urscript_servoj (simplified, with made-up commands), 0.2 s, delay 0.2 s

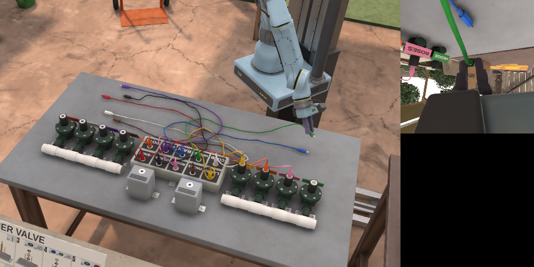R joints -35 36 37 129 28 -20 116, 245 471 102, 8 62 -78, -96 -17 -23, 13. Torso joints 522. Base. Camera 1264 1303 1268, -39 -60 -69, -85 52 3
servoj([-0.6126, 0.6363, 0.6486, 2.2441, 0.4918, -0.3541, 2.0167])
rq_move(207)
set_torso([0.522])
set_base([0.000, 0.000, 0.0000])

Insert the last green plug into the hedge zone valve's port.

servoj([-0.9704, 0.4720, 0.1951, 2.0774, 0.4411, 0.0730, 1.7083])
rq_move(254)
set_base([0.000, 0.000, 0.0001])
